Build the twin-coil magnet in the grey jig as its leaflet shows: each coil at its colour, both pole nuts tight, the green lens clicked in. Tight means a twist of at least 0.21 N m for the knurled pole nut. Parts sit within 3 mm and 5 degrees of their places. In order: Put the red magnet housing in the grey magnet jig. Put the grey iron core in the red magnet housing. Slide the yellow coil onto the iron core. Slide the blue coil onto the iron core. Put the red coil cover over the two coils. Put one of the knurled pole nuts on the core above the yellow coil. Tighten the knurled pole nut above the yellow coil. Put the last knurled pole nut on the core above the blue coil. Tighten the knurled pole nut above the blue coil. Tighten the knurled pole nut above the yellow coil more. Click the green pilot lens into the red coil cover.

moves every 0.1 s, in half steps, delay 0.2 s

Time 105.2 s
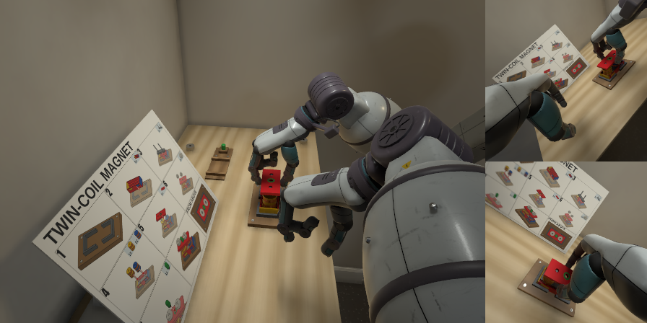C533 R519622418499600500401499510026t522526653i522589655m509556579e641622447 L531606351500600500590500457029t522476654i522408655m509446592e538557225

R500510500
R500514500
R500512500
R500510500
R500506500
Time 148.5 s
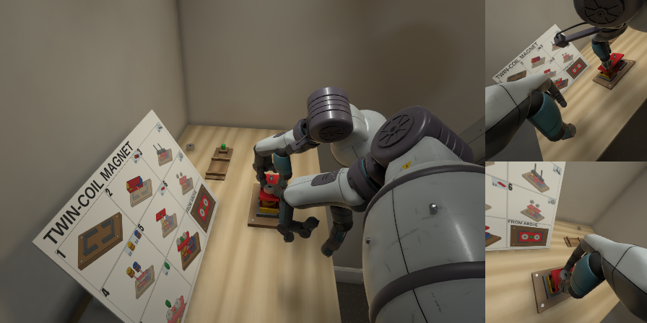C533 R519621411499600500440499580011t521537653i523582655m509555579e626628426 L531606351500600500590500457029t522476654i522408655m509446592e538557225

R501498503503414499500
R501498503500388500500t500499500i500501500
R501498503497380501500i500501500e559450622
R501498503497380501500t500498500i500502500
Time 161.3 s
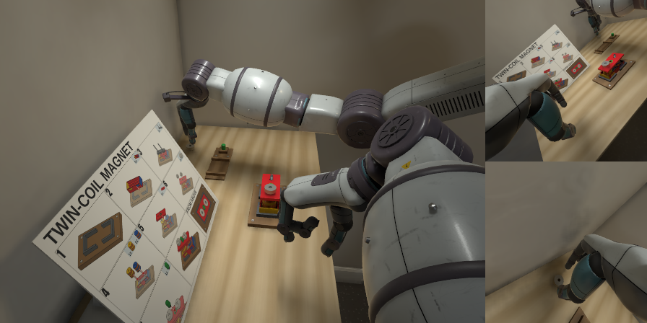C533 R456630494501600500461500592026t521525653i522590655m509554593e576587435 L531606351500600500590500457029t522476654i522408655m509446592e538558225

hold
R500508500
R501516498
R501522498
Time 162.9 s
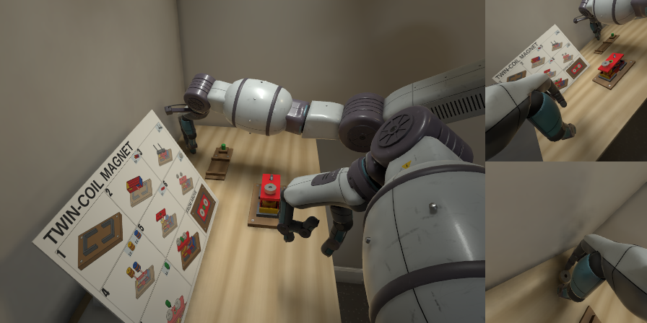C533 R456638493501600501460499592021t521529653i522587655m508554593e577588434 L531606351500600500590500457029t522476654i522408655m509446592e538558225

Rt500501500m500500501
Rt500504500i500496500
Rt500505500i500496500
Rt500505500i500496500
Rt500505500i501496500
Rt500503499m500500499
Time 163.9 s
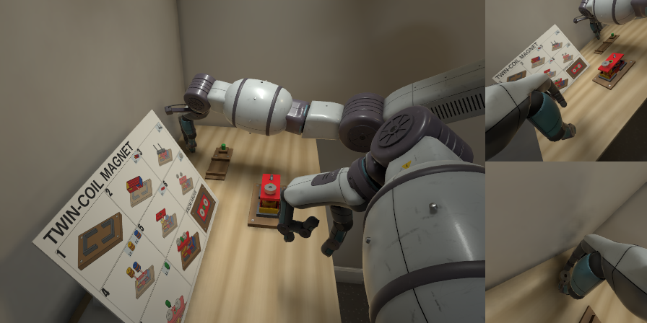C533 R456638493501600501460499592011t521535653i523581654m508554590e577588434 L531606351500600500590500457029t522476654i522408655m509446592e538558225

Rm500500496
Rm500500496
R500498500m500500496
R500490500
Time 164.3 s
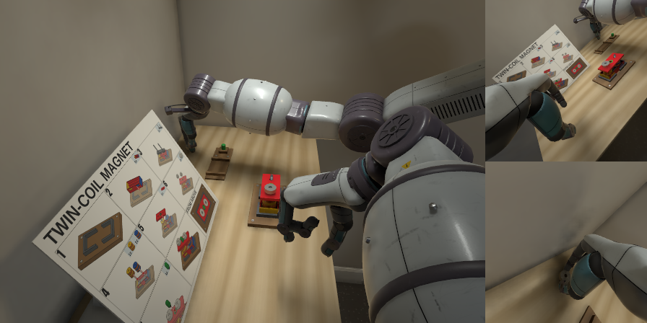C533 R456638493501600501460499592011t521536653i523581654m509554585e577588434 L531606351500600500590500457029t522476654i522408655m509446592e538558225

R501478498m500500496
R506456494500494500500
R515438483500486500500e525518517
R535430465500468500500m500502498
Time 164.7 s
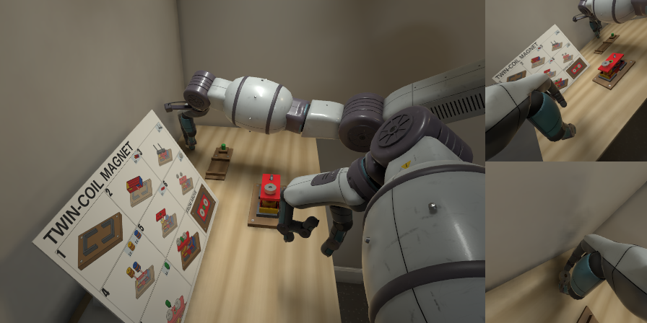C533 R456633493500600501459499591011t521536653i523581654m509554580e578589434 L531606351500600500590500457029t522476654i522408655m509446592e538558225

R554432446500452500500
R569442432498440499500
R574452423498434499500
R577466418498430499500
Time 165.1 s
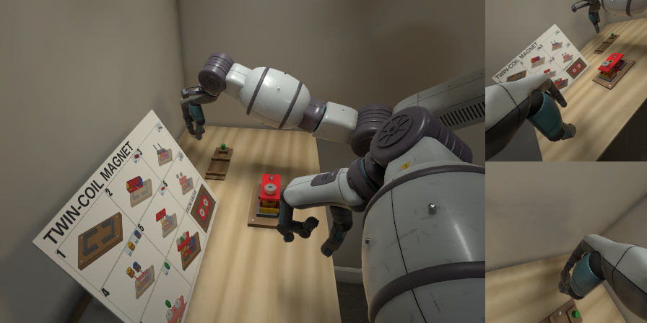C533 R466619482500600502433498574012t521536653i523581654m509556579e592601439 L531606351500600500590500457029t522476654i522408655m509446592e538558225

R579474419497428498500
R579478419498426496500
R579482419498426496500
R580488418495426497500
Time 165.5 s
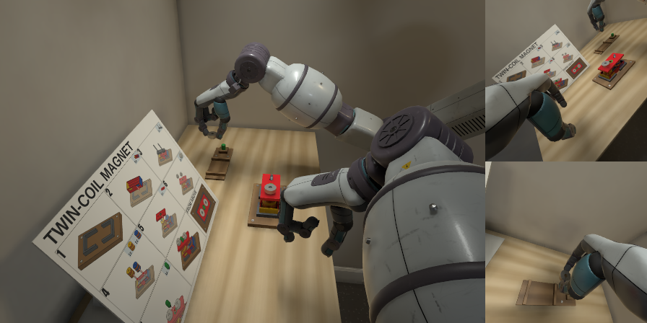C533 R482613465499600503405499531012t521536653i523581654m509556579e609610446 L531606351500600500590500457029t522476654i522408655m509446592e538558225

R580490418495426497500
R580494418497426498500
R577496418497428498500
R577500418495428497500
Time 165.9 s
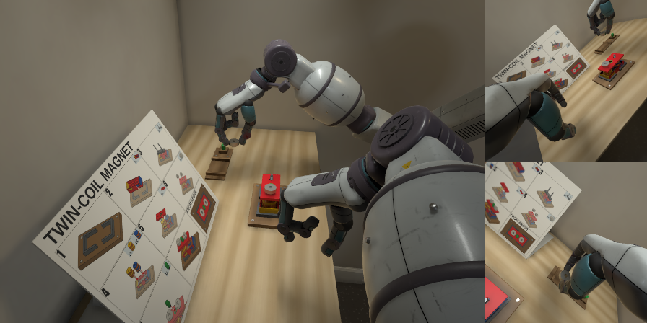C533 R499611447499600503402500479012t521536653i523581654m509556579e622612452 L531606351500600500590500457029t522476654i522408655m509446592e538558225

R576502420496430495500
R568508429496436495500
R556512443497446498500
R537520462497464498500
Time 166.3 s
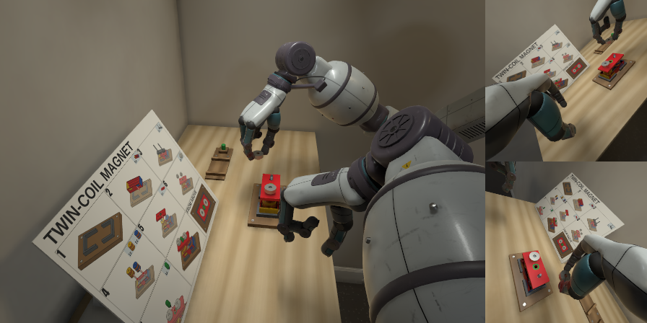C533 R515611431499600502424501435012t521536653i523581654m509556579e629613456 L531606351500600500590500457029t522476654i522408655m509446592e538558225

R521522477498480496500
R509520489
R502514497
R500508500498500499500
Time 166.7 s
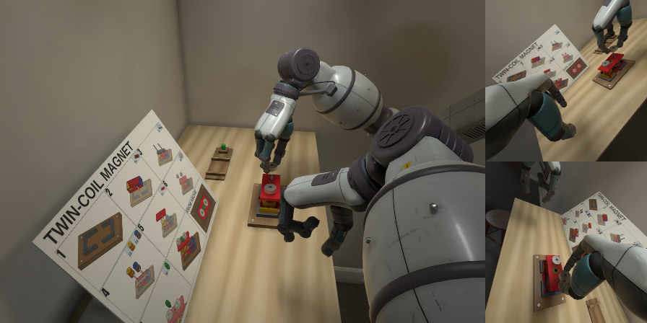C533 R520615425500600501437501422012t521536653i523581654m509556579e632613456 L531606351500600500590500457029t522476654i522408655m509446592e538558225

hold
hold
hold
R500504500
R502508501
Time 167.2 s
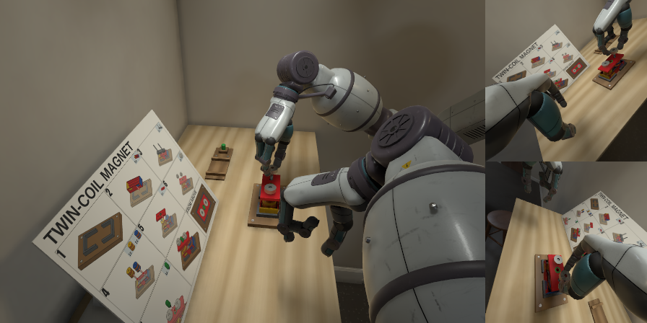C533 R520616425500600500437500422012t521536653i523581654m509556579e632614456 L531606351500600500590500457029t522476654i522408655m509446592e538558225

R503508499
R500506500
R500504500501500503500
R500504500
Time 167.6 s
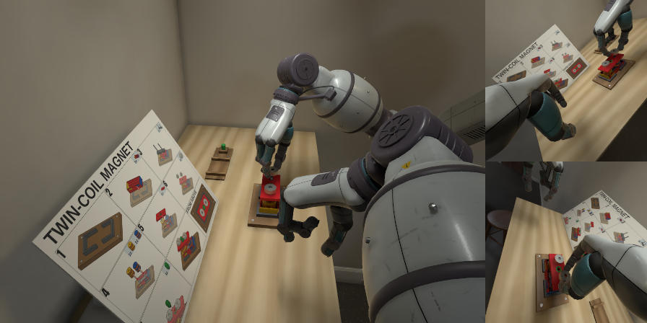C533 R520618425500600500437500422012t521536653i523581654m509556579e633614455 L531606351500600500590500457029t522476654i522408655m509446592e538558225

R500504500
R500504500t502508498
R500508500
R500510500
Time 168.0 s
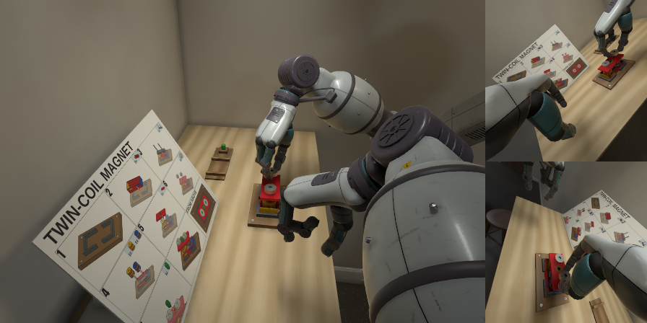C533 R520619425499600501437500422012t521536653i523581654m509556579e634614455 L531606351500600500590500457029t522476654i522408655m509446592e538558225

R500508500
hold
hold
hold
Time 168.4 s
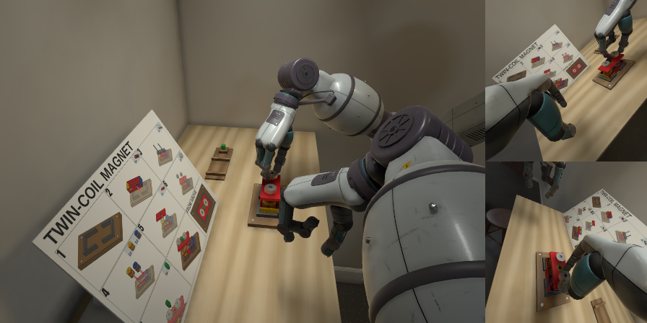C533 R520620425499600501437500422012t522536653i523581654m509556579e634615455 L531606351500600500590500457029t522476654i522408655m509446592e538558225

R498500499498506499500
R498500499497514498500e504512486
R499500497498530499500
R501500498500550500500
R501500498502572501500e535536461
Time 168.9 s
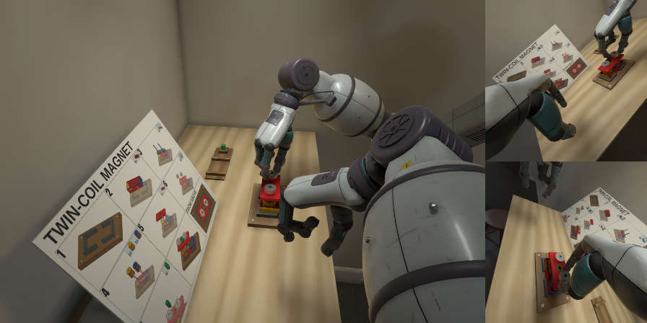C533 R520621425500600499431499427012t522535653i523580654m509556579e635617453 L531606351500600500590500457029t522476654i522408655m509446592e538558225

R501500498502592501500
R501500498502602501500e521550422
R501500498502608501500
R501500498502610501500
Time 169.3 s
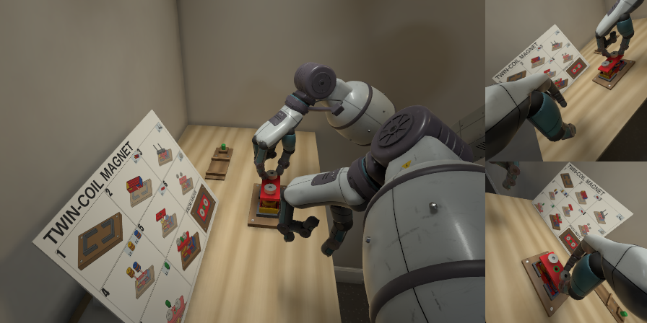C533 R520620425500600499403500475012t521535653i523580654m509556579e641625441 L531606351500600500590500457029t522476654i522408655m509446592e538558225

R501500498504610500500
R499500497504608500500
R499500497504604500500
R499500497504584498500
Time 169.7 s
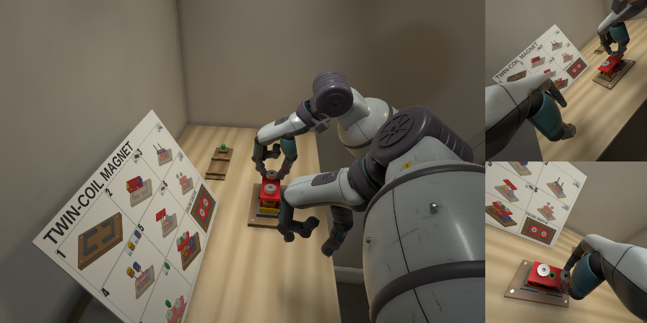C533 R520620425499600499414499551012t521535653i523580654m509556579e635633420 L531606351500600500590500457029t522476654i522408655m509446592e538557225

R499500497504556498500t502506499i500495499
R500498500504516498500t501502500i500498500
R502498501504476498500t500499500i501500500
R502498501503432499500i500500499e544498566
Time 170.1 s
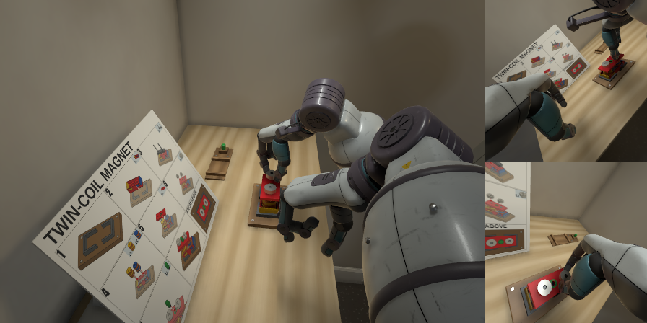C533 R520620425499600501451499587012t521535653i523581654m509556579e627634409 L531606351500600500590500457029t522476654i522408655m509446592e538557225

R501498503500398500500t500499500i500500499
R501498503500386500500
R499498502497384501500i500500501
R499498502495384501500
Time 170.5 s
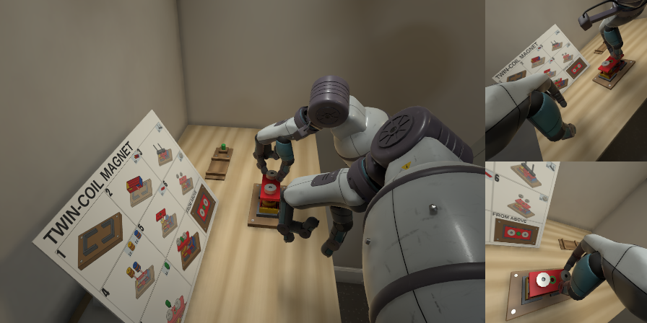C533 R520620425500600502413499549015t522534653i523582654m509556579e637632426 L531606351500600500590500457029t522476654i522408655m509446592e538558225

R499498502495386501500
R499498502495384501500e492446591
R499500502496384500500m500498510
R498500503496404500500t500503499i500497499m500498514
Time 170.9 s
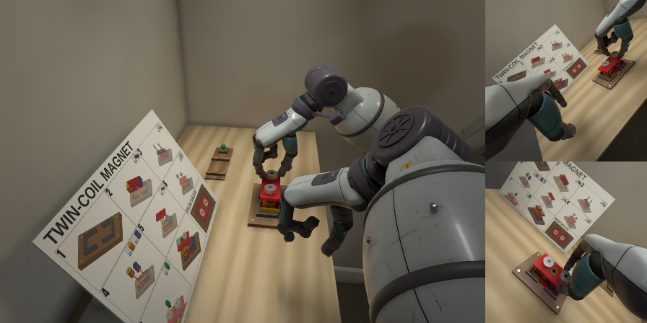C533 R520620425500600502405501468015t522533653i523582655m509556579e640621448 L531606351500600500590500457029t522476654i522408655m509446592e538558225

R498498503496434500500t500506499i501493499m500499509e461468526
R498498499496468500500t500509499i501490498m500501498
R501498498496496500500t500508499m500500496
R501498498498524499500t500509498m500500496
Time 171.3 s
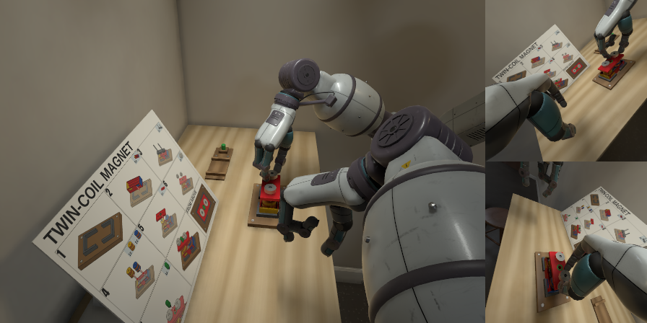C533 R520621425499600500440500420012t522535653i523581655m509554590e633614455 L531606351500600500590500457029t522476654i522408655m509446592e539557225

R500500500500546500500m500500496
R500500500500570500500i501492498
R503500499500590500500m500500496e539544451
R503500499502602501500
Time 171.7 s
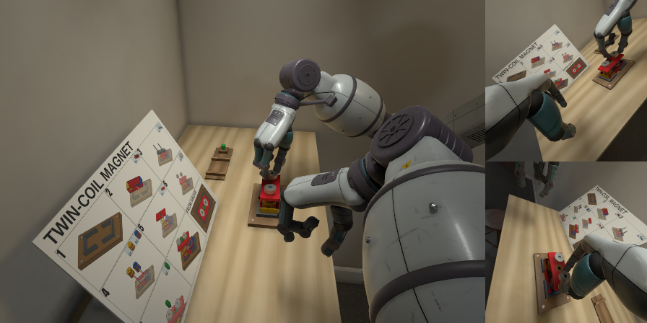C533 R520621425500600499424500435011t521535653i523580655m509554584e638618452 L531606351500600500590500457029t522476654i522408655m509446592e539557225

R501500498502610501500t502508498m500501497e513554412
R501500498502614501500
R501500498503614502500
R501500498504612500500
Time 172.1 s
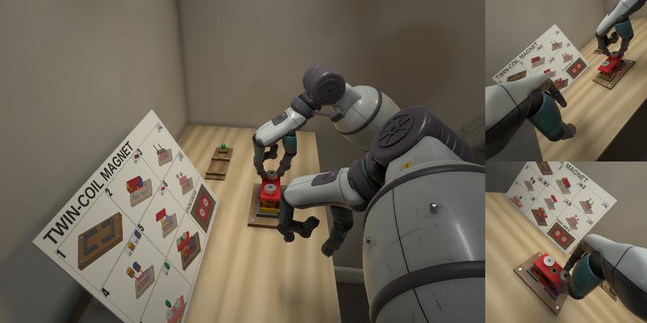C533 R520620425500600499400500504012t521536653i523580655m509555580e641629435 L531605351500600500590500457029t522476654i522408655m509446592e538557225

R501498498504610498500
R499498497504594498500
R499500497505568499500
R501498498505540499500
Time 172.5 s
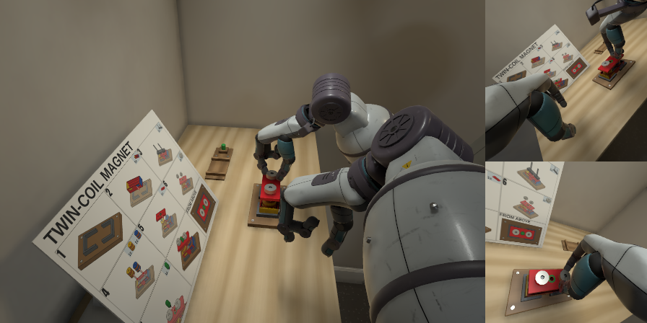C533 R520620425499600499433500574012t521536653i523580655m509555579e630633414 L531606351500600500590500457029t522476654i522408655m509446592e538557225

R501498498504518498500
hold
hold
R500500500500498500500m500501499
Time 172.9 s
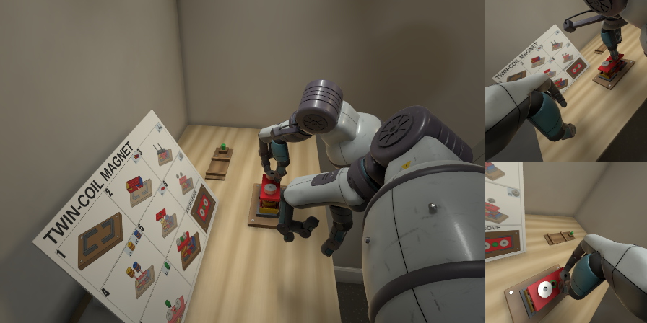C533 R520620425499600501454498589012t521536653i523580655m509555579e626633409 L531606351500600500590500457029t522476654i522408655m509446592e538557225

R500498500500484500500t501504499i501496499
R500498500500466500500t500499500i500501500m500499500
R499498502500430500500m500499501e547498566
R499498502500400500500t499499500
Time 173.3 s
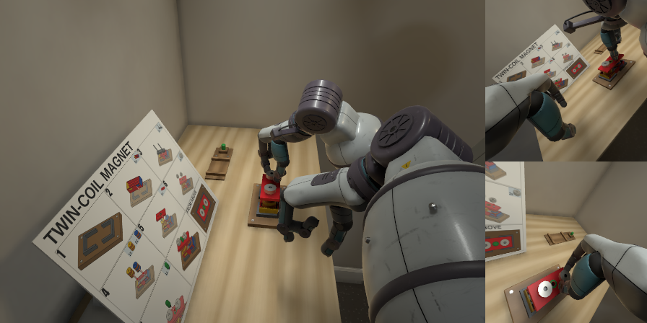C533 R520620425500600502447498585013t522535653i523581655m509556579e628633412 L531606351500600500590500457029t522476654i522408655m509446592e538557225

R502498504499386502500t500499500i500501500
R501498503496384502500t500499500
R500500500495386501500t500498500i500501500
R499500502496386500500t500499500i500501500
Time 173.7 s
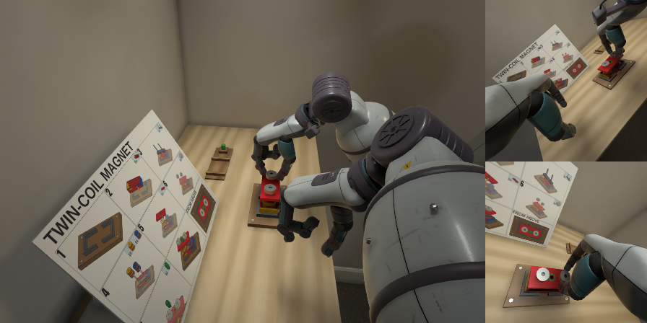C533 R520620425500600503405499530015t522534653i523583655m509555580e640629433 L531605351500600500590500457029t522476654i522408655m509446592e538558225

R499500502496384500500e492444591
R499500502495384501500i500498500m500499512
R499500502493404500500i500498499m500499513e459456548
R498500503494434499500t500504500i500495499m500500509
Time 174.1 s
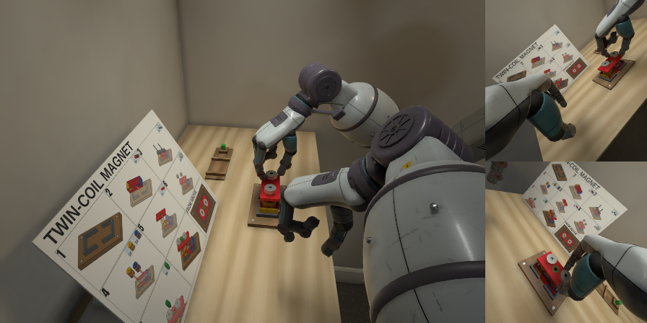C533 R520620425500600502414501449016t521533653i523584655m509555580e638617453 L531605351500600500590500457029t522476654i522408655m509446592e539557225

R498500499497468498500t500507499i501492498m500501498
R500498500498498499500t500508498i501491498m500500496
R502498501498524499500t500508498m500500496
R502498501500546500500m500500496
